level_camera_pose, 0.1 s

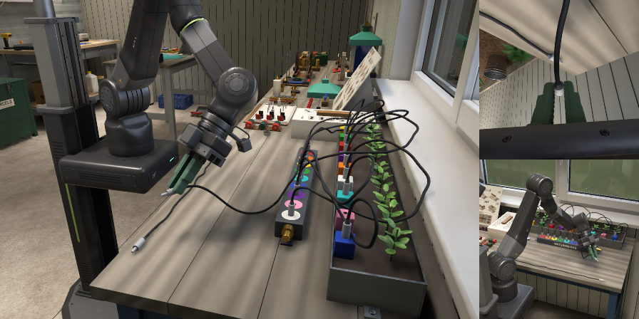R -123 317 615, -53 74 -41, 60 0 -80, 11. Base. Camera 1278, 0 39 92, 100 1 0
R469579404447574459560500420011 B500500500

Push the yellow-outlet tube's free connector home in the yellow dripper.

R477568411452580464560500420000
